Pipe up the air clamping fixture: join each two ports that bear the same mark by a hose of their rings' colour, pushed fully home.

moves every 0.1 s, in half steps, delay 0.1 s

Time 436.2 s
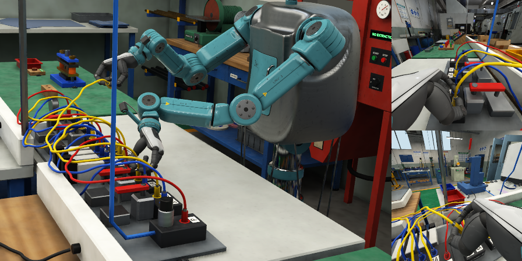C516 R438599702485574435403500523002t519534606i519558607m507545563e505596785 L469639622456577453427500569009t518470606i518435607m507458571e543601661

Lt499503500i499498500
Rt501510494 Lt500500499
hold
hold
L503496505
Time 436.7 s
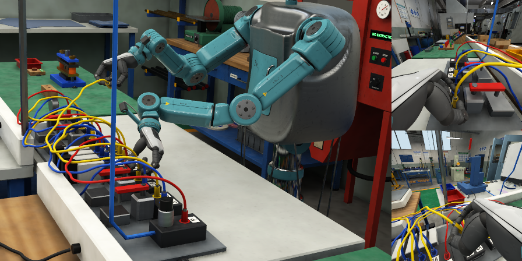C516 R438599702485574435403500523002t519534606i519558607m507545563e505596785 L469639622456577454427500569016t517475606i517431607m507457574e543601661

L511486513
L520476519
L525468523
R500500498 L529458526
R503500497 L532448529
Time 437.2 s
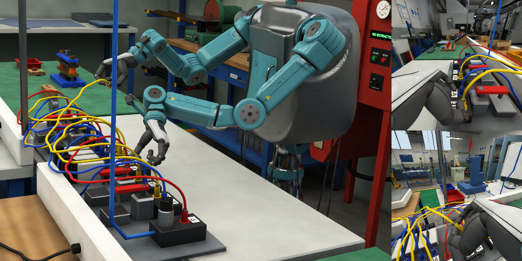C516 R438599702485574435403500523002t519534606i519558607m507545563e505596785 L473634625456577454427500569016t517475606i517431607m507457574e547604661

R504500491 L533436533e515518522
R508500485500502500500 L535426534498500500500e512518559
R512502478e497496487 L544428523500506498500e522524559
R516502471498504500500e493488488 L560442501501518496500e543532527
R517504465e494488484 L567460480503530495500
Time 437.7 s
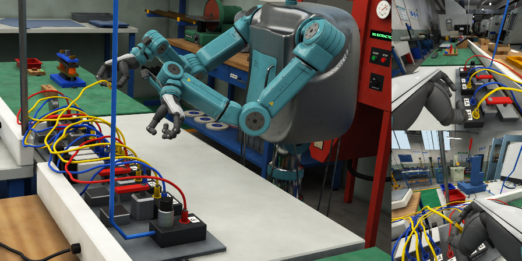C516 R440599699484574435403500524002t519534606i519558607m507545563e504596783 L484616633454577456430499571016t517475606i517431607m507457574e552609669

R517502465e497494479 L567478465503536495500
R514504468500502500500e502500476 L562490460501538494500
R514502470500504500500 L558496459502536492500
R514500470 L556498458502536492500
R513502472 L556502456502538492500
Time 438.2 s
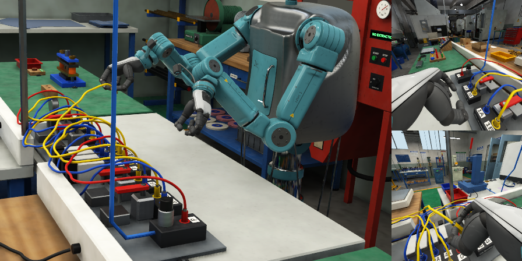C516 R444600690482574435404500526002t519534606i519558607m507545563e504594777 L500611625447581474456500590016t517475606i517431607m507457574e569618661

R513504472500502500500 L556502456501538494500
R513502472498502501500 L554504456501536494500e583504451
R513502472498502501500 L554506456502536492500
R513504472500504500500 L554506456502538492500
R515502473 L552506455502538492500
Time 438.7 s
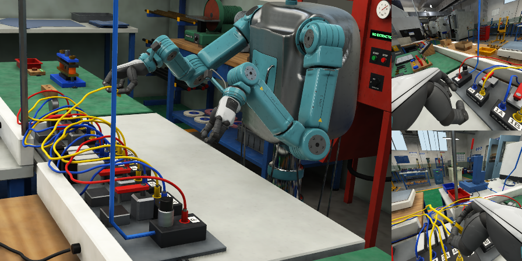C516 R447601683481573434404500528002t519534606i519558607m507545563e506595771 L514613614447585494489500599016t517475606i517431607m507457574e590621649

R516502471500502500500 L553506454500536494500
R514502468 L552506455500536494500
R514502468498502500500e502490478 L552506455500538494500
R517502467498504501500e494482482 L552508455498538493500
R517504465e490478481 L552508455498536493500
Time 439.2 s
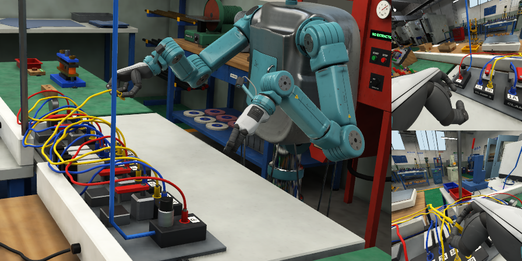C516 R451601675480573435405501530002t519534606i519558607m507545563e507593764 L528614602454588511524500597016t517475606i517431607m507457574e611616640

R518502463500502500500e491474477 L551510455498536493500
R520502462500502500500e494474474 L549510455498538493500
R521504458500504500500e497472470 L549510455498538493500
R524504454498504500500e499470463 L549512455498536493500
R522504454498504500500e502470461 L546512456497536495500
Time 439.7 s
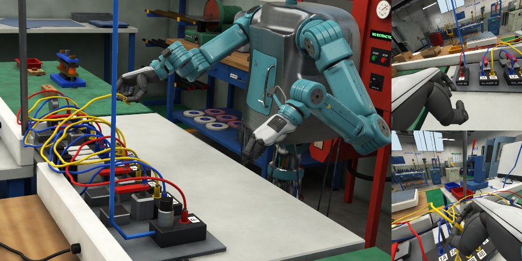C516 R456602664477572435406500533002t519534606i519558607m507545563e506587758 L542617591465591523555500584016t517475606i517431607m507457574e627607634

R521504456500504500500e503470462 L543512459495534495500
R518504463e504474468 L535508468495526497500
R512500476500502500500e503480478 L522506477497518497500
R507500487t500510495e501484490 L514504487499512498500
R504500493e497488495
